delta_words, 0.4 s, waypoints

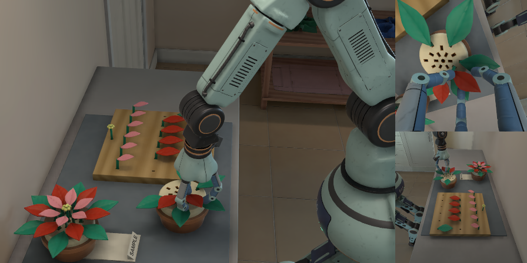R 6 854 919, -6 100 8, 47 10 -88, 39, tips 0 -22 143, 26 15 147, -26 15 146. Base. Camera 976, 1 59 81, 100 -2 0

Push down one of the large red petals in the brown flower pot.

R down 6 tipaway 0 open 1t500499501i500500500m500500500 B500500500
